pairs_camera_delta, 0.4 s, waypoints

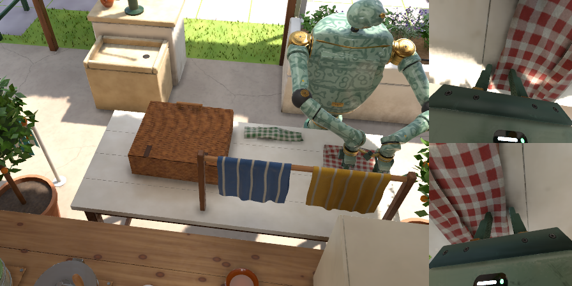R 618 120 1882, 2 68 73, -15 73 -67, 37. L 759 146 1857, 0 68 73, 13 -72 68, 37. Base. Camera 1474, 0 -68 -73

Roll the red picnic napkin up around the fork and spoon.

R: position x=+0 y=+3 z=+4 | L: position x=+0 y=+3 z=+4 | base forward=+0 left=+0 turn_left=+0.0
